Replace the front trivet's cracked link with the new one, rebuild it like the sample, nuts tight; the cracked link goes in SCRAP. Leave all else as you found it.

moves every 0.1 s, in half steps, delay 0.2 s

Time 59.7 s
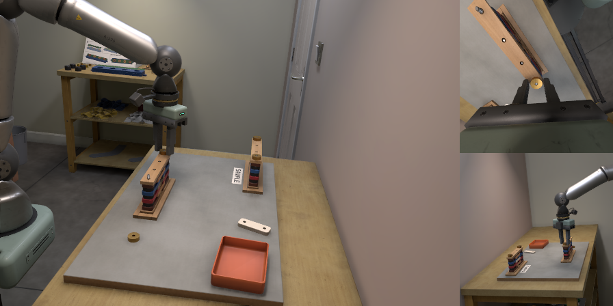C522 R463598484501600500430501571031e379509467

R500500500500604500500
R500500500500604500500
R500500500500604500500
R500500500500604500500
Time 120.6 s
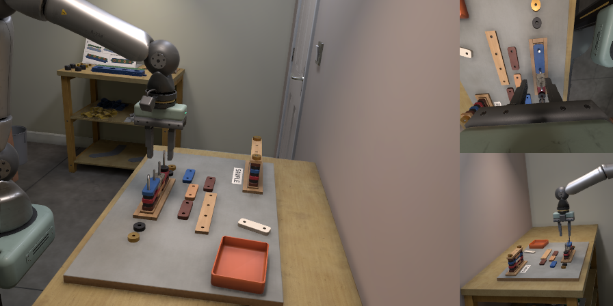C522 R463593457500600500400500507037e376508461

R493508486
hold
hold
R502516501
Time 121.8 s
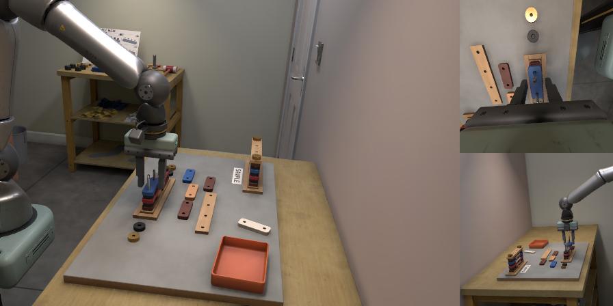C522 R461608453500600500400500507037e381509465

R500500500500500500486
hold
hold
hold
R500498500
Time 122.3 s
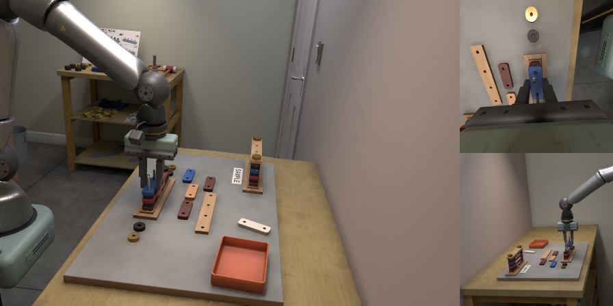C522 R461608453500600500400500507025e381509465

R500486500
R500472500
R501458498
R500452500
R500456500
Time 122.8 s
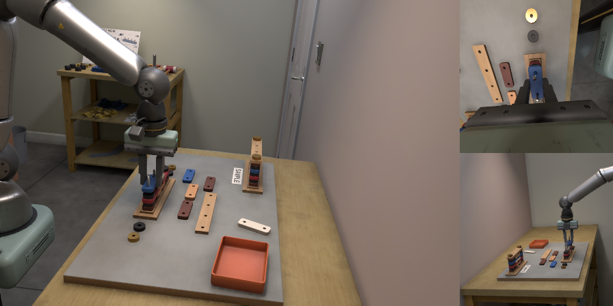C522 R461604453500600500400500507025e378508462

R500468500
R502482501
hold
hold
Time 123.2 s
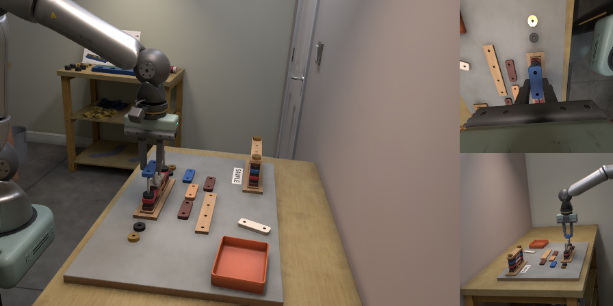C522 R461595453500600500400500507025e375508460

hold
R505490489
R514484474
R528492449
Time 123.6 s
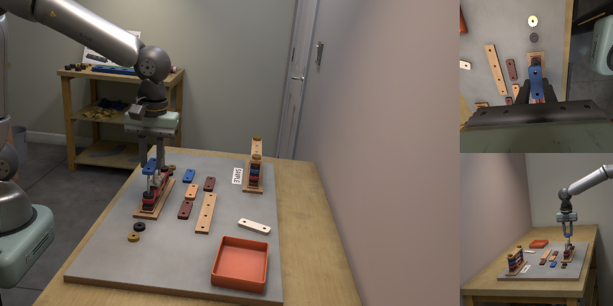C522 R461594452500600500400500507025e376508460

R539510430
R541530424
R539548430
R530568443
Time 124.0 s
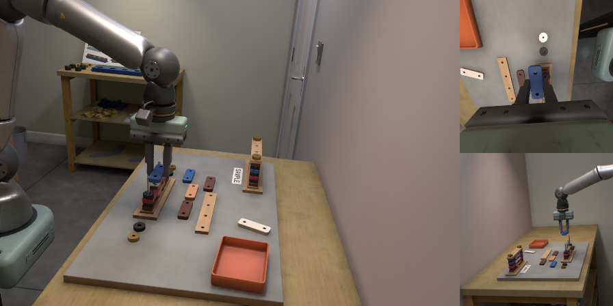C522 R469596438500600500400500507025e388511466

R519582463
R508584482
R502580495e544522514
R500556500
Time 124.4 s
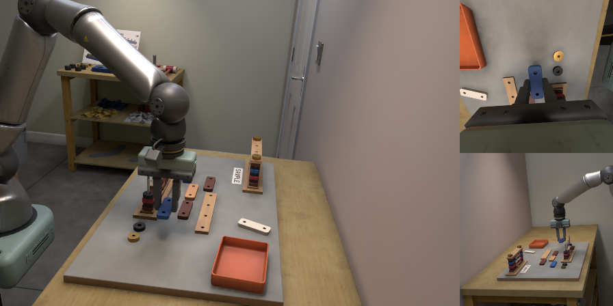C522 R474613429499600500400499507025e403516470

R502532501
R500514500
hold
hold
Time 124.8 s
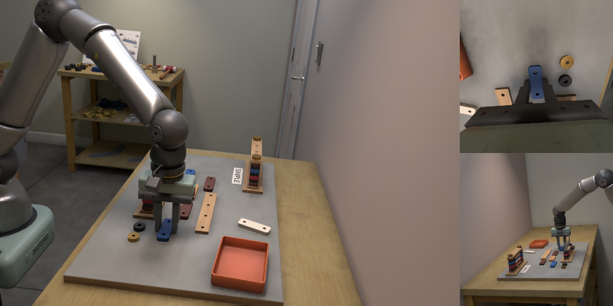C522 R474622429500600500400500507025e408519471

R500500500500500500512
hold
hold
hold
R500496500
